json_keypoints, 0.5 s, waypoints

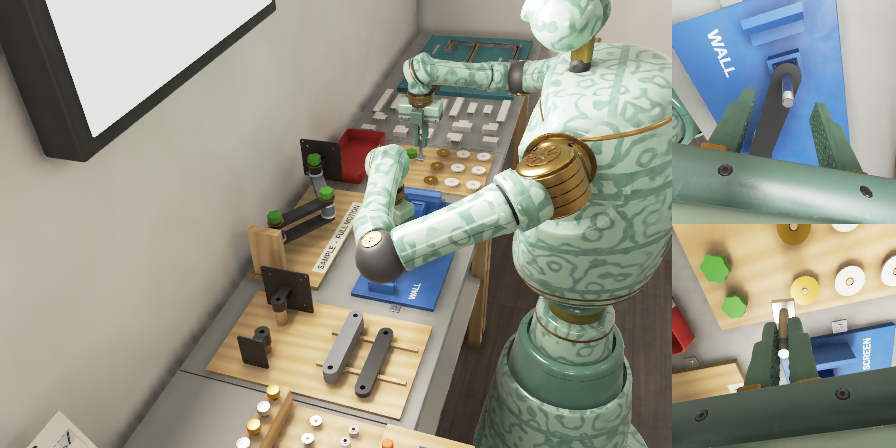R 473 -292 126, 0 -1 -100, -100 -6 0, 9. L 408 118 100, 0 -1 -100, 91 -42 0, 51. Base. Camera -27 1202 1018, 38 -71 -59, -91 -41 -8
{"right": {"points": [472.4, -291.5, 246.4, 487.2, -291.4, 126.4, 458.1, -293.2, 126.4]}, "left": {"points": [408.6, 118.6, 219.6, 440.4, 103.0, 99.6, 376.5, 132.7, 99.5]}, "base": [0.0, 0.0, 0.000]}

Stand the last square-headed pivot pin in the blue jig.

{"right": {"points": [441.1, -167.9, 243.5, 450.8, -166.4, 123.5, 430.9, -169.4, 123.5]}, "left": {"points": [466.3, 223.3, 255.5, 499.8, 214.1, 135.4, 431.7, 232.4, 135.7]}, "base": [0.1, 0.0, 0.000]}
